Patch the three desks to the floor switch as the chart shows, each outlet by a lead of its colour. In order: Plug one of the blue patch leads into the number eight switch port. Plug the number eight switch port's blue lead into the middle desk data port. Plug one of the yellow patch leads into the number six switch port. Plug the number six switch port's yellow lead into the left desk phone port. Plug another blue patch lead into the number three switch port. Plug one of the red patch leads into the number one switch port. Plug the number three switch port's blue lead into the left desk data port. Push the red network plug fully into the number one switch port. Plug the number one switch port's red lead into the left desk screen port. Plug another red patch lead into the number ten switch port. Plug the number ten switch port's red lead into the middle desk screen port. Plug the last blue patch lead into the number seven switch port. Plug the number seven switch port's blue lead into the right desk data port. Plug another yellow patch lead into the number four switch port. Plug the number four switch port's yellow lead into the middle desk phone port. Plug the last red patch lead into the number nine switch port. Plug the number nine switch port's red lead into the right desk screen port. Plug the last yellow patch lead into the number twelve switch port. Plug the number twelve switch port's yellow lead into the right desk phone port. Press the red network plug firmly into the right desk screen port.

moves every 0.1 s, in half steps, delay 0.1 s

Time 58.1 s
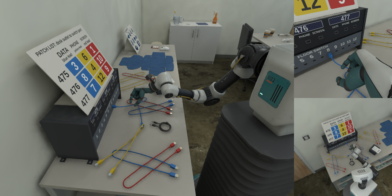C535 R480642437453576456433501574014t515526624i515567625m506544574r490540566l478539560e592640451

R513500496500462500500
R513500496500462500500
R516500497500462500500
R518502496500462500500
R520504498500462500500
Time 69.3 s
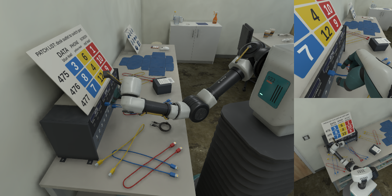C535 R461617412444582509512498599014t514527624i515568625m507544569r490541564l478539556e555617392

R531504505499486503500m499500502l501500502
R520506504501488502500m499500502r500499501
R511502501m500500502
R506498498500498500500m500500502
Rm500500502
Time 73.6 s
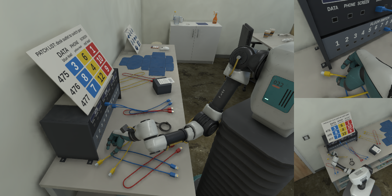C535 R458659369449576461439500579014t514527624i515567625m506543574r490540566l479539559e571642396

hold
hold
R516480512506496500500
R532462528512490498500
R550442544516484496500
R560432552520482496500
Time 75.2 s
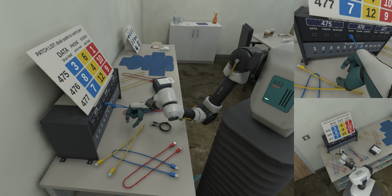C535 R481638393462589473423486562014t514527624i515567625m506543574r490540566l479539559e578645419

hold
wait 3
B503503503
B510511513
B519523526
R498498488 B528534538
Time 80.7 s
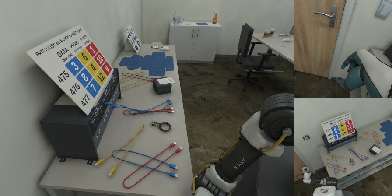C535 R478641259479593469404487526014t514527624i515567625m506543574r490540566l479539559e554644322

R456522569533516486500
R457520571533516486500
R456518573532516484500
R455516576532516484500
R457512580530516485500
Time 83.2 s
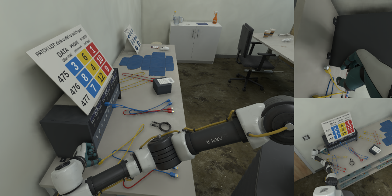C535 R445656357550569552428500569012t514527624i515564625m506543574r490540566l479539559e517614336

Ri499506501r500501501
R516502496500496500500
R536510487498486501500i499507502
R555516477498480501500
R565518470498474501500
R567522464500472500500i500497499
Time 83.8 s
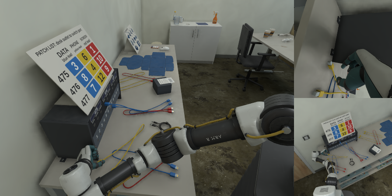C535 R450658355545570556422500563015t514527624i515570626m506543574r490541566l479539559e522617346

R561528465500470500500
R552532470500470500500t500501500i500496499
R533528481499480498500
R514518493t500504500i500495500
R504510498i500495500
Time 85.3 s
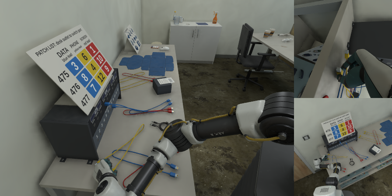C535 R463667348530569566409500541001t515534624i517556625m506543572r490540564l479539558e532621359

R504478498500482500500m500500497r500500497l501501498
R504484496500474500500m500500497r500500497l500500498
R507494496500470500500
R507498496500468500500t504516495i499483493m500500497r500501497l500500498
R507496496500468500500
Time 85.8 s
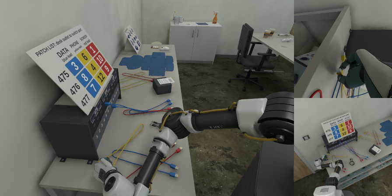C535 R463663348516569570403499523000t514535624i520555625m506544568r490540560l479540554e531612368

R506496495500468500500m500500497r500501497l500501498
R506496495500472500500
R508498494499480498500t503517494i503484494m500501498r500501498l500501498e435366495
R505500493499490498500e446398482
R504500494e475456486
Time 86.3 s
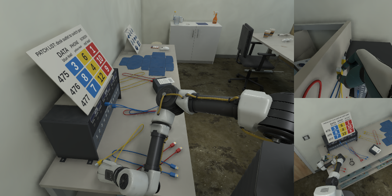C535 R464663348498569572400499498001t516534624i516556625m506544564r490541557l478541552e523588375

Re497496499
hold
hold
hold
Rt502513496i502486495m500500499r499501500
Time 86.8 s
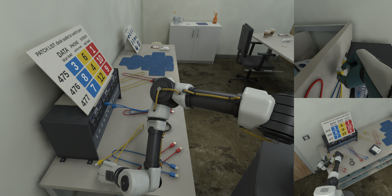C535 R464664347498570572400500497001t516535624i517556626m506545563r490542556l478541551e520583373

Rt501505498i501495498r500501500
Rt500499500i500501500m500500501r500499500
Rt500497500i500503500m500500501r500499500e507510505
Rt500495500i499505500
Rt500491500i499510499m500498503r500498502l501498502
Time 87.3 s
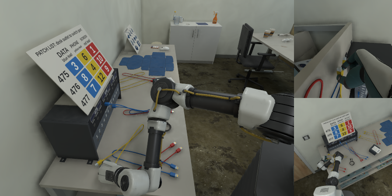C535 R464664347498570572400500497005t516532624i517558626m506545564r490542556l478541551e520584374

Rt499494500m500498504r500499506l500498505
Rt499498500i499505500m500498505r500499505l500499504
Rm500501507l500500503
R504494498m500501505r500500502e496492497
R503494496m500501504r500500502l500500502e490484494
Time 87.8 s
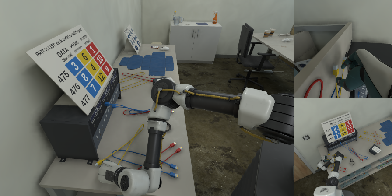C535 R464664347498570572400500497014t515526624i515568626m506543571r490540562l478539556e520584374

R499488489498500501500r500500502e493492495
R493482481496502502500r500500502l501500502e504512500
R490474471494504501500m500500501r500500502l501500502e527558509
R487472462492504502500r500500502e538590505
R487470444485504501500l500500501
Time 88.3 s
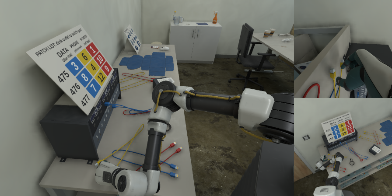C535 R463661343499572569400499499014t515526624i515567626m506543574r490540565l479539558e521587374

R484468423478504500500l500500501
R483468408471502501500
R486476404466500499500
R490482409466498499500
R492486412463496498500
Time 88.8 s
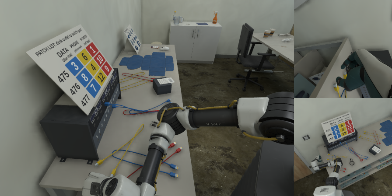C535 R459654321500586551400500501014t515526624i515567626m506543574r490540566l479539560e526607367

R496490417463496498500
R498490420463496498500
R498492420462494496500
R499492422462494496500
R500492424463494498500
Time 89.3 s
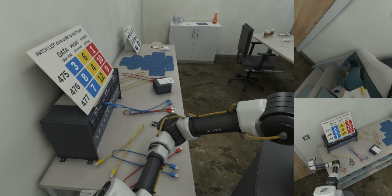C535 R457653300501598521400502496014t515526624i515567626m506543574r490540566l479539560e526614359

R501494426463494498500
R502494428464494496500
R502492428464494496500
R502492428462496496500
R504492431463496498500
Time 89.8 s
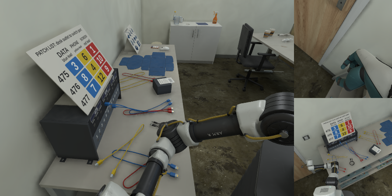C535 R457652279504599489400503491014t515526624i515567626m506543574r490540566l479539560e526617354

R506492432463494498500
R506492432462494496500
R505492439467494496500
R504494451472496498500
R504494462479498499500
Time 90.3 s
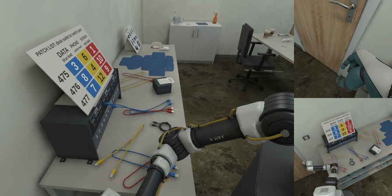C535 R458650262508591460401502485014t515526624i515567626m506543574r490540566l479539560e528622349

R504496476486498498500
R504494487491498500500
R504496494496500500500
hold
hold
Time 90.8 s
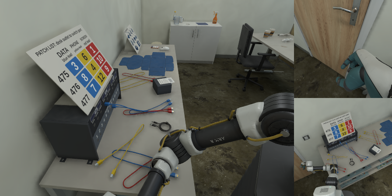C535 R459650257510587451401502484014t515526624i515567626m506543574r490540566l479539560e529624347

hold
B498499496
B492497486
B484494470
B475491455
R505492509 B468489443
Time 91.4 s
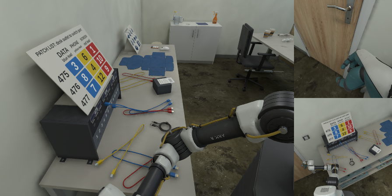C535 R457650266508587451401502488014t515526624i515567626m506543574r490540566l479539560e532624355

B463488436
B460487429
B460487429
B462487431
B465488437
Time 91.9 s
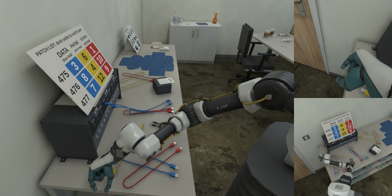C535 R461650328496587450401502512014t515526624i515567626m506543574r490540566l479539560e554624395

B471490448
B477492459
B487495475
hold
hold
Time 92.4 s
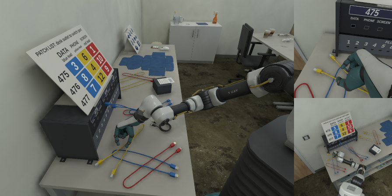C535 R474649371486587452405502530014t515526624i515567626m506543574r490540566l479539560e576624420

hold
hold
hold
hold
hold
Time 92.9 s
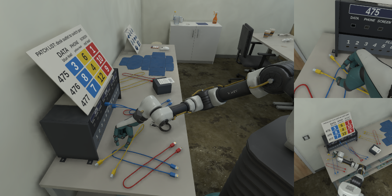C535 R472650370487587452405502530014t515526624i515567626m506543574r490540566l479539560e576624420

hold
hold
E503500
E521500
E551500
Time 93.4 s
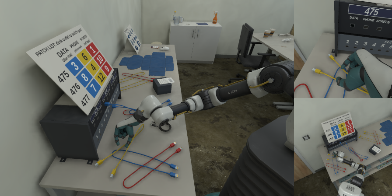C535 R473650371487587452405502530014t515526624i515567626m506543574r490540566l479539560e576624420

E584500
E608500
E612500
E597500
E565500
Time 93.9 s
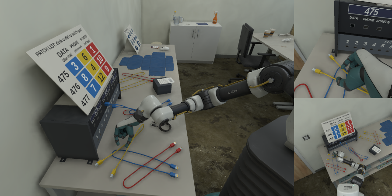C535 R473650371487587452405502530014t515526624i515567626m506543574r490540566l479539560e576624420

hold
hold
hold
hold
hold
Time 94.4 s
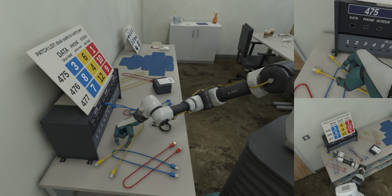C535 R473650371487587452405502530014t515526624i515567626m506543574r490540566l479539560e576624420

hold
R499496488495498504500
R493496475487498506500
R488506460479496508500
R489516453476496509500
R492532465481498507500
R497540482491498505500
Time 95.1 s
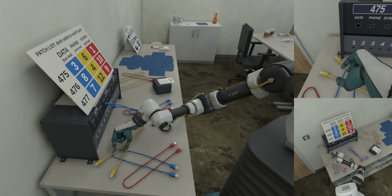C535 R470651364484579441404501527014t515526624i515567626m506543574r490540566l479539560e576628416

R500538494
R501526498
R502512499
hold
hold
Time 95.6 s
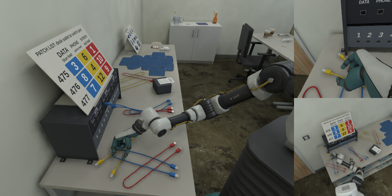C535 R469660361483577438404500526014t515526624i515567626m506543574r490540566l479539560e578632411

R487502483496502487500t500504501i500494500
R474508466492504473500
R467510458490502465500t500504500i500494500
R470512461490502465500t500503499i500496499
R474512466490502465500t500509498i501491498m500500499r500500499l500500499
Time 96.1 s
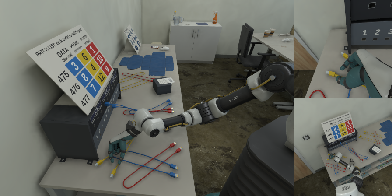C535 R466661356494575435405516528007t515530625i515562626m506543574r490540566l479539560e571632401

R482514472491502467500t500502500i500500499m500501500r500500501l501500500
R491516484i500502501
R500516494501500496500m500500501r500500501l500500501
R508510498501500498500
R512504499498500492500
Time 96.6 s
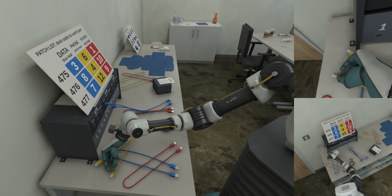C535 R461666350508571430411537527004t517533624i516560626m507544574r490540566l479539560e561628390

R515504496498500492500t497501500
R515502496501500498500
R517500495504500507500t497501500
R520502496505500517500t496501499
R520504496508502527500t496502499i499501499
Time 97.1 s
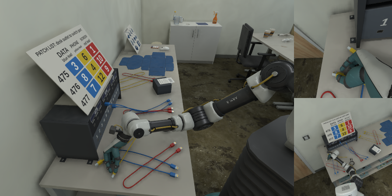C535 R464666349510571430412539526005t517532625i516560626m507544575r490540566l479539560e562629391

R518504497511502532500t498502500i500494500
R517504495512500534500t501502500i500499500
R515504496509500531500t503509498i501494498m500500498r500500498l500500499
R512504497506500519500t503516495i502489495m500500497r500500497l501500497
R508502498t502519494i502485494m500500497
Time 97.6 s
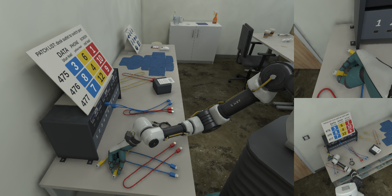C535 R467667349490576436405513529003t515532625i516558625m507544574r490540566l479539560e573636393

Rt502517494m500500497r500500497l501500497
Rt502517494i503484494m500500497r500500497l501500497
Rm500500497r500500497
R504498499t503522491i504479491m500500497r500500497l500500498
R504494499t503523491i503478490m500500497r500500497l500500498
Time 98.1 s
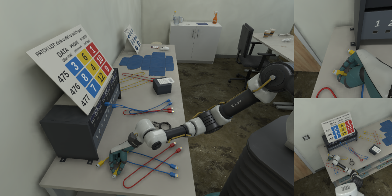C535 R467667348488576436405509529001t515534624i517557625m507544569r491540561l480539555e575637393

R504480499t503523491m500500497l500500498
R502460499t503520493i503481492m500500497r499501498l500501498
R505438509501506504500t503512496i498487495m500500497
R514424527502518506500t505509497i497490496r500501498l500501499
R522422546504528505500m500501498r500501499l500501499
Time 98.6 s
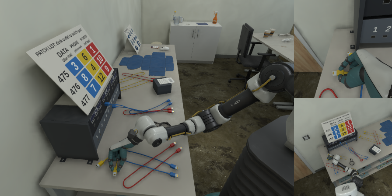C535 R467661349487576437405509531001t513535624i519557625m507544565r490540558l479540552e574636395

R526428553504532505500t504512496
R527436557504536505500t502515495i502487495r500502499l500501499
R527446557504536505500t502518494i503484494
R529452556503536503500t502520493i503482493
R529456556502538501500t503522492i504480491r499501500
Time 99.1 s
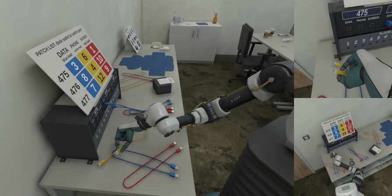C535 R472644363466577446418503557002t516534624i516557625m507545563r490542556l478542551e579633408

R529458556502538501500t502523491i504477490
R529462556502538501500
R529464556502536501500t503523491
R527470557502536501500
R527472557502538501500
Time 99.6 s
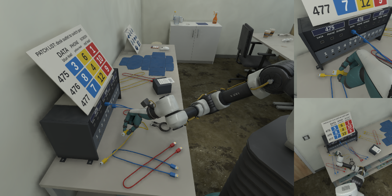C535 R479634379449577461440501580001t514535624i519557625m507545563r490543556l478542551e581628419

R524476555502538501500
R522482556502538501500
R517490560502536501500t506523491
R511498561502536499500
R507508567502538499500t505516494i500484493r500500499
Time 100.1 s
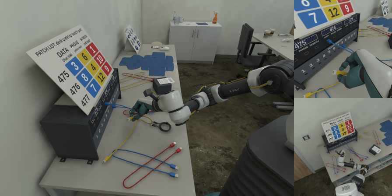C535 R484630395438576481470499595001t515535624i519557625m507545563r490543556l478542551e581621427

R499522569500538500500t504510497i499490496
R490538574500536500500
R476550567498530501500
R460560557498524501500t500511497
R443560539498516501500t500514496i502488496
